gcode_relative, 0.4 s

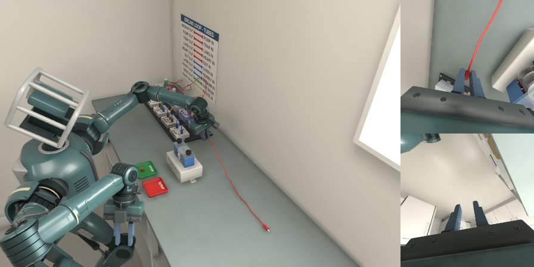R 339 -277 173, 0 -40 -91, 100 0 0, 28. L 555 384 117, 15 26 -95, -75 -59 -28, 13. Base. Camera 592 -882 973, -4 83 -55, 100 6 2

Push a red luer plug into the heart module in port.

T2 G91 G1 X4.9 Y-0.8 Z79.5 A-4.2 B-15.3 C4.0 S0.5
